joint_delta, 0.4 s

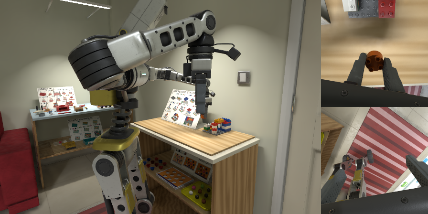R joints 102 75 -78 117 -76 110 -136, 349 -330 350, 0 0 -100, 0 -100 0, 110. L joints 87 74 -100 100 88 -78 55, 412 395 154, 0 -1 -100, 49 -87 0, 30. Torso joints 478. Base. Camera 322 -863 442, -15 97 -18, 99 15 -2

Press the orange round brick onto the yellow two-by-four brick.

R500500500500500501500500 L513354505166558479196470 B500500500
